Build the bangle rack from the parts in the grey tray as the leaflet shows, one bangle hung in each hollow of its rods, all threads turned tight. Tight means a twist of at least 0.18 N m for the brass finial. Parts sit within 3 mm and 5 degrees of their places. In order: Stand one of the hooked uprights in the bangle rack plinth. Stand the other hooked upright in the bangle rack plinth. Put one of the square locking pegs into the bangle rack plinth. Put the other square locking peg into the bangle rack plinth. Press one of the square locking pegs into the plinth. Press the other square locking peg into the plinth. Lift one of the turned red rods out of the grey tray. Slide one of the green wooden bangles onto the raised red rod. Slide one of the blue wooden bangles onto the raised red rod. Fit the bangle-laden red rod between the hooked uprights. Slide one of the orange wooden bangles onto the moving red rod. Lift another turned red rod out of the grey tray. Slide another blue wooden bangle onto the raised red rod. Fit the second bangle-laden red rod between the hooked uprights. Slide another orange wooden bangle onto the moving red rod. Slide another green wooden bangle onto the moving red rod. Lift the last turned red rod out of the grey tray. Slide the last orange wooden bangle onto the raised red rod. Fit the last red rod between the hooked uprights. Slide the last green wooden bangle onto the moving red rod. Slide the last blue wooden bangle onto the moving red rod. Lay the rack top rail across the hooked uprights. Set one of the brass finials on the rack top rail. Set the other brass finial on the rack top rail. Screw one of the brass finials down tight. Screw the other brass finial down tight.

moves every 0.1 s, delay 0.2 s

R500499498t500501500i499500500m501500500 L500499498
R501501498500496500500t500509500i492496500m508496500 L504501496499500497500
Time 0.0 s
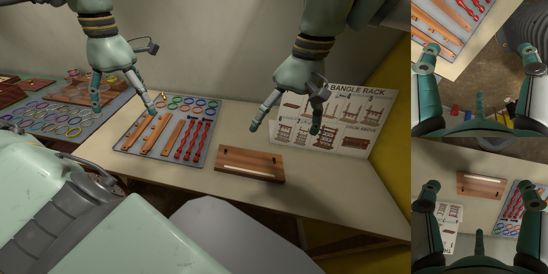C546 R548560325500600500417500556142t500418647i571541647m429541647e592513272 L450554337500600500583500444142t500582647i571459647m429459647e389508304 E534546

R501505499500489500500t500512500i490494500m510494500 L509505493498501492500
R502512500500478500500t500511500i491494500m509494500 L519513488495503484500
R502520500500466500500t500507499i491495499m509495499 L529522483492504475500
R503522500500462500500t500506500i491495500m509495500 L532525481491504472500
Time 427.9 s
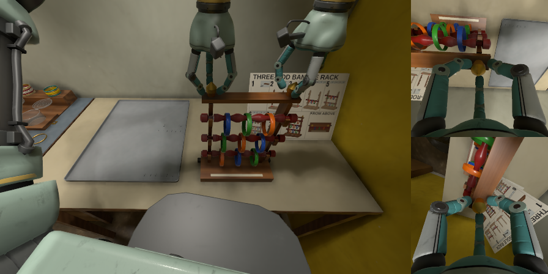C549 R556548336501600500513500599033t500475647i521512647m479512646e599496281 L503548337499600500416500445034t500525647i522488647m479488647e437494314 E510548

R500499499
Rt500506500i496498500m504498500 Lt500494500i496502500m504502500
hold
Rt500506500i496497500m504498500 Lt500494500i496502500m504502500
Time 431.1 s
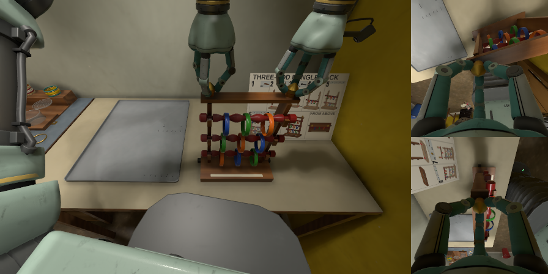C549 R556549336500600500442500419022t500482646i517509646m483510646e599495280 L503549336500600500600500509022t500517646i518489646m484491646e436496315 E510548

R499499499500563500500 L500499499500563500500
R499499499500563500500 L500499499500563500500
R499498498500563500500 L499499499500562500500i483513490m518508490
R500499499500563500500e496498501 L499499499500562500500
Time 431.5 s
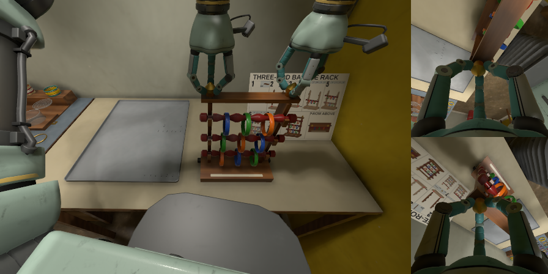C549 R556549336500600500401500483022t500482646i517510646m483510646e599495280 L503549337500600500578500437022t500517646i518489646m484491646e436496315 E510548

R500499499500562500500 L499499499500563500500
R499498499500562500500 L499499498500563500500
R499498499501563500500 L499499499500563500500
R499499499501557500500 L500499499500556500500
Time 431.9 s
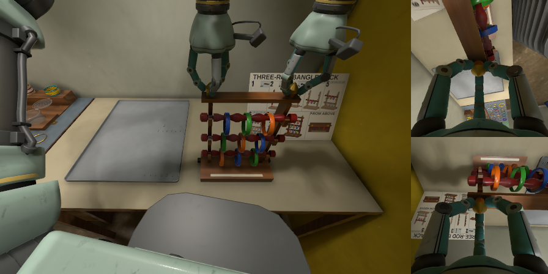C549 R556549336500600500417500556022t500482646i517510646m483510646e599495280 L503549337500600500512500401022t500517646i518489646m484490646e436496315 E510548

R500499499500537500500 L500499499500537500500
R500499498500517500500
hold
hold
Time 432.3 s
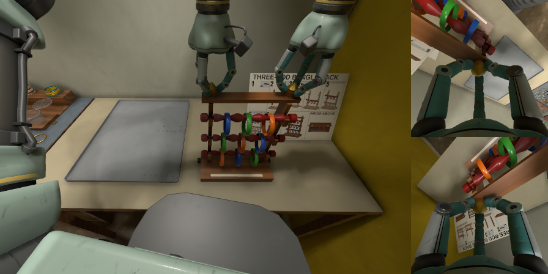C549 R556549336500600500464500593022t500482646i516510646m483510646e599494280 L503549337500600500454500411022t500517646i518489646m484490646e436496316 E510548

R499498499
Rt500509496i489494494m511492494 Lt500491496i488508494m511505494
Rt500502499i497499499m503498499 Lt500498499i497502499m503501499
Rt500499500i501501500m499501500 Lt500501500i501500500m499500500
Rt500498500i502501500m498501500 Lt500502500i502499500m498499500
Rt500497500i503502500m497502500 Lt500503500i503498500m497498500
Rt500497500i503502500 Lt500504500i503498500m497498500
Rt500497500i502501500
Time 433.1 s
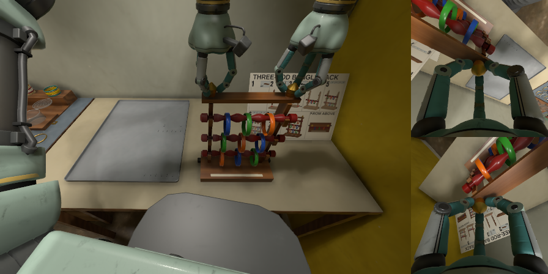C549 R556549336500600500465500594026t500479647i518511647m481511647e599494280 L503549337500600500453500412026t500520647i520489647m482490646e436496316 E510548

Lt500503500i500500499
R500499499500494500500t500498500i501500500 L499498498501494500500i499500500
R500499499500475500500t500499500 L499498498501475500500m499500500
R500499499500455500500 L499498499500455500500
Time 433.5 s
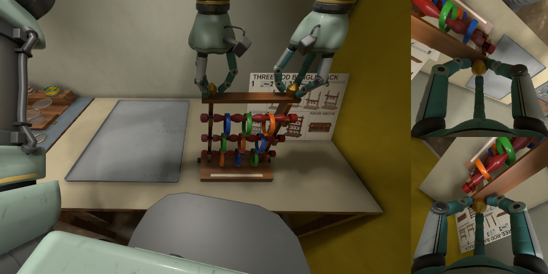C549 R556549336500600500465500594032t500476647i521512646m479512647e599494280 L503549337500600500453500412033t500524647i522487647m480488646e436496316 E510548

R499499498500442500500 L500499499500442500500
R499499498500438500500 L500499499500438500500
R499499499500437500500 L500499499500438500500
R499499499500437500500 L499499499500438500500e501498499
